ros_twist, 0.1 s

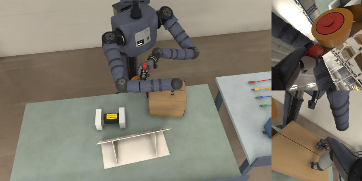R 482 -27 983, 0 1 -100, -72 70 1, 56, tips 15 12 124, 21 82 125, 4 84 125, -13 86 122, -27 84 111. L 413 -196 1137, 88 -48 -5, 48 88 5, 0, tips 40 -72 100, 19 -34 76, 5 -33 74, -9 -29 70, -20 -31 77. Base. Camera 1200 -762 2273, -52 33 -79, 57 82 -4

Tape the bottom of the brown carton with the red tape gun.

right_twist: {linear: {x: 0.000, y: 0.000, z: 0.000}, angular: {x: 0.00, y: 0.00, z: 0.00}}
right_gripper: {position: 0.060}
right_thumb: {thumb_x: 0.000, thumb_y: 0.000, thumb_z: 0.000}
right_index: {index_x: 0.000, index_y: 0.000, index_z: 0.000}
right_middle: {middle_x: 0.000, middle_y: 0.000, middle_z: 0.000}
right_ring: {ring_x: 0.000, ring_y: 0.000, ring_z: 0.000}
right_little: {little_x: 0.000, little_y: 0.000, little_z: 0.000}
left_twist: {linear: {x: 0.011, y: 0.015, z: 0.001}, angular: {x: 0.19, y: -0.18, z: 0.00}}
left_gripper: {position: 0.000}
left_thumb: {thumb_x: 0.000, thumb_y: 0.000, thumb_z: 0.000}
left_index: {index_x: 0.000, index_y: 0.000, index_z: 0.000}
left_middle: {middle_x: 0.000, middle_y: 0.000, middle_z: 0.000}
left_ring: {ring_x: 0.000, ring_y: 0.000, ring_z: 0.000}
left_little: {little_x: 0.000, little_y: 0.000, little_z: 0.000}
cmd_vel: {linear: {x: 0.000, y: 0.000}, angular: {z: 0.00}}
